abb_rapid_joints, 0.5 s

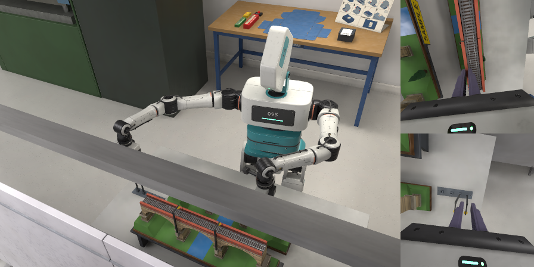R joints 94 69 -83 50 -96 97 -9, 460 -641 178, 3 -1 -100, -18 -98 0, 21. L joints 97 7 -87 58 94 -97 -49, 559 41 198, 0 0 -100, -98 18 0, 7. Torso joints 357. Base. Camera 1513 180 1444, -71 -29 -64, -32 94 -8
T_ROB_R: MoveAbsJ [93.5,68.9,-82.7,50.2,-95.7,97.3,-8.7], vmax, fine, tool0;
T_ROB_R: g_MoveTo 21.5;
T_ROB_L: MoveAbsJ [96.8,7.2,-87.0,58.1,93.7,-97.0,-49.0], vmax, fine, tool0;
T_ROB_L: g_MoveTo 7.5;
Set_torso [357.1];
Set_base [0.0,0.0,0.0];

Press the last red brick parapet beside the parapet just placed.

T_ROB_R: MoveAbsJ [93.5,68.9,-82.7,50.1,-95.6,97.3,-8.7], vmax, fine, tool0;
T_ROB_L: MoveAbsJ [96.4,7.1,-87.0,58.1,93.4,-96.5,-49.0], vmax, fine, tool0;
T_ROB_L: g_MoveTo 0.4;
Set_base [0.0,0.1,0.0];
